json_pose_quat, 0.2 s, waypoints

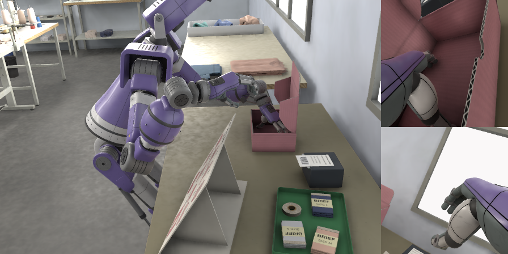R 389 -381 1152, 62 39 -68, 70 12 71, 52, tips 15 13 125, 21 80 125, 4 80 126, -13 81 122. L 544 47 797, 2 -1 -100, -58 81 -3, 96, tips 16 37 105, 21 -130 107, 4 -130 108, -13 -131 104. Base. Camera 299 -1491 1579, -6 90 -43, 100 4 -5
{"right": {"position": [0.389, -0.381, 1.152], "rotation": [0.147, 0.547, 0.735, 0.372], "gripper": 0.052, "thumb": [0.015, 0.013, 0.125], "index": [0.021, 0.080, 0.125], "middle": [0.004, 0.080, 0.126], "ring": [-0.013, 0.081, 0.122]}, "left": {"position": [0.544, 0.047, 0.797], "rotation": [0.010, -0.305, 0.952, -0.010], "gripper": 0.096, "thumb": [0.016, 0.037, 0.105], "index": [0.021, -0.130, 0.107], "middle": [0.004, -0.130, 0.108], "ring": [-0.013, -0.131, 0.104]}, "base": [0.000, 0.000, 0.000]}

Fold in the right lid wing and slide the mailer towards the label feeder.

{"right": {"position": [0.390, -0.381, 1.151], "rotation": [0.146, 0.548, 0.735, 0.371], "middle": [0.004, 0.081, 0.126]}, "left": {"position": [0.544, 0.049, 0.786], "rotation": [0.001, -0.307, 0.952, 0.001], "thumb": [0.014, 0.030, 0.110], "middle": [0.001, -0.122, 0.113]}, "base": [0.005, -0.001, -0.002]}
